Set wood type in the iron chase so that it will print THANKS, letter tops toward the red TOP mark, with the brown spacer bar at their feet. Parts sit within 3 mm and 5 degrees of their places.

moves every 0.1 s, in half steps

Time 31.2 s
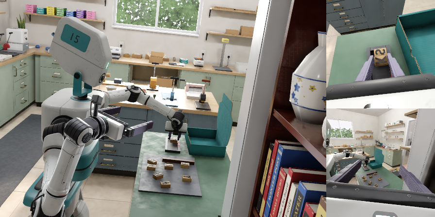C517 R485597530552507585584513447128e426663482 L540707765502575567600500497044e469630733

L501504502
L501504502
L501504502
hold
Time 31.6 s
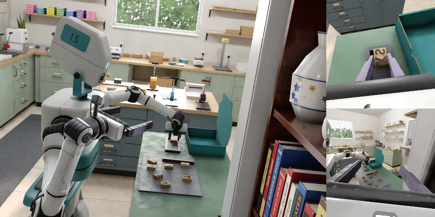C517 R485597530552507585584513447128e426663482 L540707765502575567600500497044e470631732

hold
L501502502500500500512
hold
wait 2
L500494500
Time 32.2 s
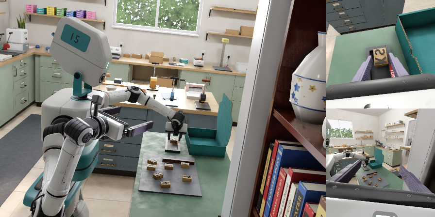C517 R485597530552507585584513447128e426663482 L540708766502575567600500497056e470631732

L499482498
L497466495500502500500
L495450485500506500500
L489442468499512498500
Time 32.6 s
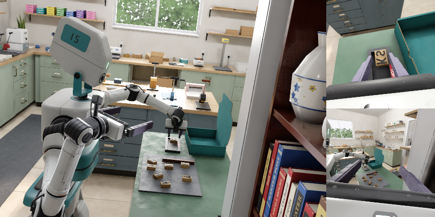C517 R485597530552507585584513447128e426663482 L540701764504575566600500494056e467628734

L477446442498518501500
L468458420498520501500
L467472409498520501500
L465486406498520501500e486488507
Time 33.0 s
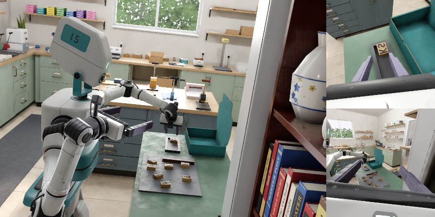C517 R485597530552507585584513447128e426663482 L535692751513575565598499482056e459626739

L463494405496522502500
L462498403497522504500
L462500403497522504500
L463502400497522504500
